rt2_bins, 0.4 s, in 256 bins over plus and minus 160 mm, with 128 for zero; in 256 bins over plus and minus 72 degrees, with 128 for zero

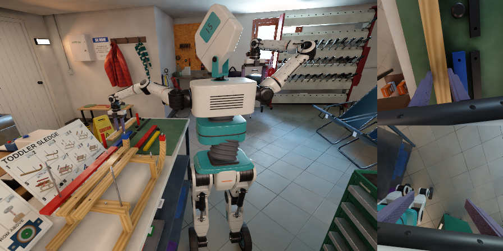R 320 -300 367, 0 0 -100, 0 -100 0, 128. L 406 693 48, 0 0 -100, -26 -97 0, 37. Base. Camera -864 254 602, 91 -7 -40, -9 -99 -4

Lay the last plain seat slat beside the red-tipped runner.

0 128 128 128 128 128 128 0 128 128 141 128 128 128 201 128 128 128
